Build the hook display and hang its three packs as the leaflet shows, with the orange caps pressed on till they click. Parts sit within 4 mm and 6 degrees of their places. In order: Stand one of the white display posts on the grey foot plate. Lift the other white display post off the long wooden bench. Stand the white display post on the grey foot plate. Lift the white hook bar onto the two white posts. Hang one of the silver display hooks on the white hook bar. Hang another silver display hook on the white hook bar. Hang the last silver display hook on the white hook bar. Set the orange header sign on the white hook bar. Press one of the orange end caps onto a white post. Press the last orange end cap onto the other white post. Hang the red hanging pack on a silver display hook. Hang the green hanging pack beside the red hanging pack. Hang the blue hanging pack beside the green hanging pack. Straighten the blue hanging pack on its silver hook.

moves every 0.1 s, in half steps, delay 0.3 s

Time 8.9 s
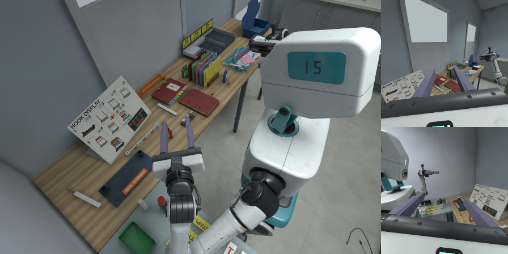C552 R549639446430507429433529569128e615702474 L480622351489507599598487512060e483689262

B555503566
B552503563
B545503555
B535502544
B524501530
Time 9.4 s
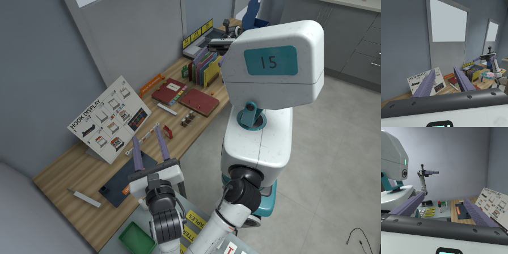C552 R505639447447507416420529553128e569702487 L457622340468507594593486533060e480689254

B511500513
L503498504
R506498501
hold
hold
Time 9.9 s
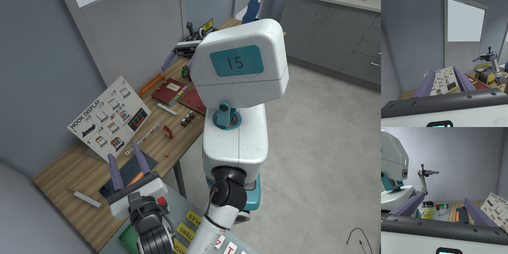C552 R475639442460507409413529540128e534702491 L444622329455507589588486546060e480689248

hold
hold
R494506503502502496460
R483514507502504492460
R467528512504506484460
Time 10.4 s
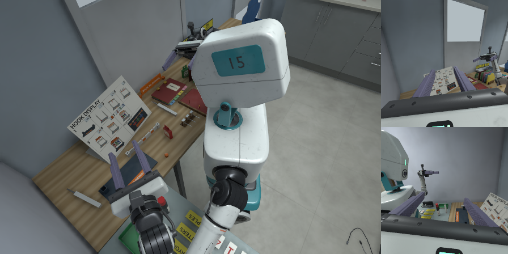C552 R477639442459507409414529541128e534702491 L445622329455507589588486546060e480689248

R453540521507508479500
R442550524509512473460
R437556526509514469460
R438560529510514467477
R440562529510516467500
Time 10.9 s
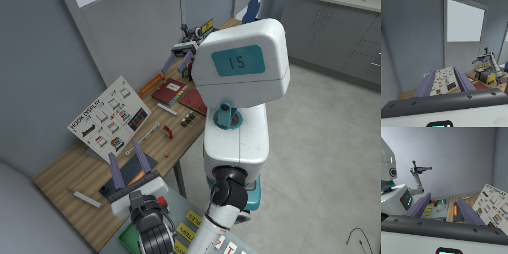C552 R466648446455519412422541548069e537698494 L445622329455507589588486546060e480689248

R441562530509516469500
R444562530511516470500
R447564529511518470500
R449566528511518470500
R453566530511518470500
